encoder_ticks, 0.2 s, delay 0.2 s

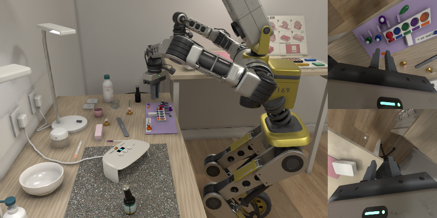R joints 100 72 -73 102 -81 115 -117, 386 -376 918, 0 0 -100, 50 87 0, 35. L joints 115 0 -116 75 122 -75 37, 460 -40 815, 0 0 -100, 46 89 0, 16. Torso joints 222. Base. Camera 240 1172 1314, 13 -90 -42, -99 -15 0
3188,2869,1217,3211,1132,3358,714,35,3351,2048,731,2897,3432,1200,2470,16,222,0,0,2048

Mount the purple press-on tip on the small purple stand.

3187,2870,1217,3212,1131,3356,714,35,3287,1990,779,2752,3391,1140,2086,16,223,0,0,2048
